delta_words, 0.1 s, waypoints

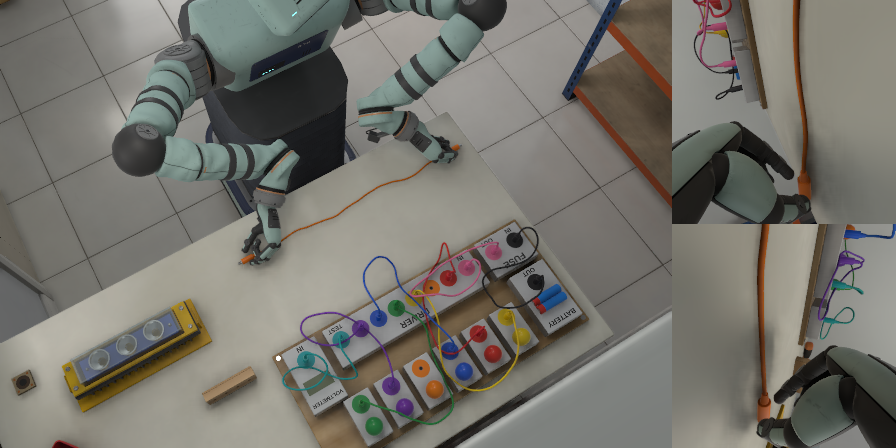R -193 1322 491, -66 62 -43, 50 -6 -86, 10, tips 13 23 105, 13 55 105, 5 37 62. L 233 1321 738, 71 61 36, -49 6 87, 10, tips 13 -23 105, 13 -55 106, 5 -36 63. Base. Camera 2180, -1 92 39, 100 1 0

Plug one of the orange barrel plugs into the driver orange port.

R down 9 tipright 1 close 1t500500500i500500500m500500500 L down 10 tipaway 0 close 1t500500500i500500500m500500500 B500501500
